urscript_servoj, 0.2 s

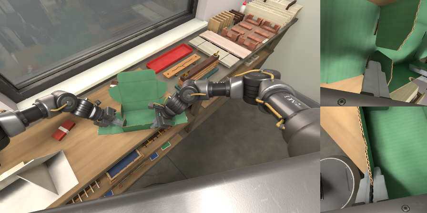R joints 62 26 -98 92 -40 -9 55, 469 -41 46, 2 54 -84, 100 -3 1, 3. L joints 59 32 -88 78 -47 10 128, 510 119 48, -6 -62 -78, 0 -78 62, 0. Torso joints 853. Base. Head -11 56. Camera 118 -14 737, 55 -10 -83, -18 -98 0
servoj([1.0829, 0.4473, -1.7108, 1.5979, -0.6998, -0.1654, 0.9679]) # right
rq_move(249) # right
servoj([1.0252, 0.5592, -1.5337, 1.3637, -0.8241, 0.1729, 2.2308]) # left
rq_move(255) # left
set_torso([0.853])
set_base([0.000, 0.000, 0.0000])
set_head([-0.1852, 0.9760])

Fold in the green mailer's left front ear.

servoj([1.0681, 0.4391, -1.7131, 1.5703, -0.6858, -0.1435, 0.9499]) # right
rq_move(255) # right
servoj([0.9957, 0.5177, -1.5215, 1.3958, -0.8094, 0.1019, 2.2673]) # left
set_base([0.000, 0.000, 0.0003])
